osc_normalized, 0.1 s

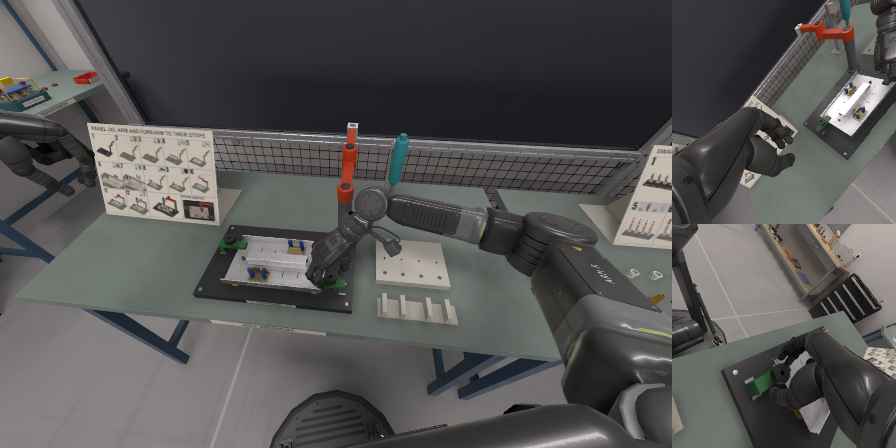R 387 -47 82, 0 4 -100, -32 95 3, 44, tips 15 17 124, 24 76 125, 6 76 125, -10 40 66, -22 39 60. L 452 358 370, 0 0 -100, -82 57 0, 12, tips 15 -33 125, 24 -60 126, 6 -61 125, -10 -40 66, -22 -39 60. Base. Head -9 47. Camera 72 -11 616, 67 -11 -73, -15 -99 0

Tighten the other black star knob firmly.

[0.001, 0.000, -0.002, -0.004, -0.009, 0.003, 0.08, 0.000, 0.000, 0.000, 0.000, 0.000, 0.000, 0.000, 0.000, 0.000, 0.000, 0.000, 0.000, 0.000, 0.000, 0.000, 0.000, 0.000, 0.000, 0.000, 0.000, 0.000, 0.74, 0.000, 0.000, 0.000, 0.000, 0.000, 0.000, 0.000, 0.000, 0.000, 0.000, 0.000, 0.000, 0.000, 0.000, 0.000, 0.000, 0.000, 0.000, 0.000, 0.000]
